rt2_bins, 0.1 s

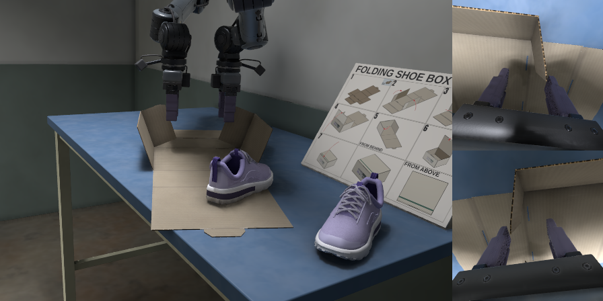R 107 52 99, -1 0 -100, 17 -99 0, 60. L -43 39 99, -1 0 -100, -1 100 0, 60. Base. Camera 30 -1165 328, 7 96 -26, 100 -5 5

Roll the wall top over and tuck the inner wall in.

0 130 127 141 127 129 116 92 130 135 142 129 129 133 0 128 128 128
